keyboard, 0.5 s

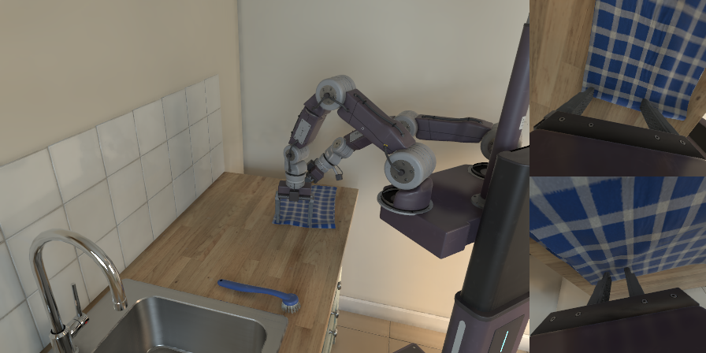R 119 724 1419, -66 73 14, -20 1 -98, 30. L 94 727 1177, -2 100 1, 99 2 -15, 100. Camera 744, -1 43 90, 100 1 0

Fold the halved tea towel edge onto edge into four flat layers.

R> d24 r34 s1 k1 l4 z20 L> w1
